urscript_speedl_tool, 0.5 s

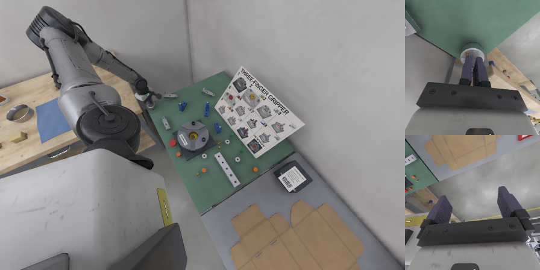R 289 221 -389, 0 100 0, 34 0 -94, 94. L -343 708 548, -1 100 0, -49 0 -87, 7. Base. Head 70 66. Camera 767, 0 91 41, 100 0 0

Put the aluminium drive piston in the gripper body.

speedl(in_tool([0.000, 0.000, 0.000, 0.00, 0.00, 0.00]), a=5) # right
rq_move(0) # right
speedl(in_tool([0.032, 0.005, -0.048, 0.00, 0.00, -0.03]), a=5) # left
rq_move(255) # left
set_base([0.000, 0.000, 0.000])
set_head([0.00, 0.00])
